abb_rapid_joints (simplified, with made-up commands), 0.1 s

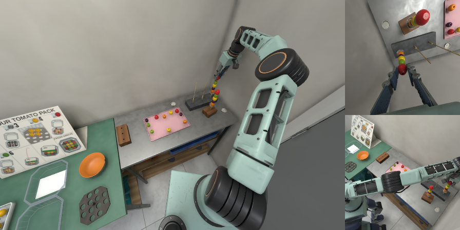R joints 25 58 39 49 -26 68 -28, 742 -74 239, 22 13 -97, -50 87 0, 29. Torso joints 407. Camera -6 145 716, 60 8 -79, 14 -99 0
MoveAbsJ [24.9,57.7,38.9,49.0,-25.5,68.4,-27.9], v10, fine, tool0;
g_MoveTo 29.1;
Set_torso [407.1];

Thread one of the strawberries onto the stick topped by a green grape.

MoveAbsJ [25.0,58.1,38.8,49.7,-25.6,67.3,-27.9], v80, fine, tool0;
g_MoveTo 41.3;
